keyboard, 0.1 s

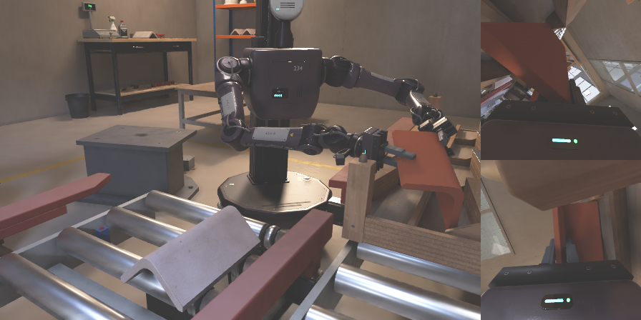R 423 294 902, 70 8 -71, 7 98 18, 18. L 532 280 989, -37 8 -92, 65 -69 -32, 31. Camera 919, 0 31 95, 100 0 0

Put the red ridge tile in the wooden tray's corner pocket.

R> f4 x18 L> f3 x31
